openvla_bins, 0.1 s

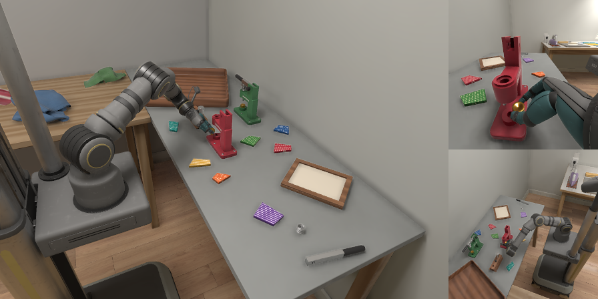R -52 -79 1164, 68 52 52, 17 58 -80, 11, tips 13 22 104, 13 54 106, 6 38 54. Base. Camera 1473, 3 -81 -58

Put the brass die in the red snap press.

130 127 130 128 128 128 0 128 129 128 128 127 127 127 128 127 128 128 128
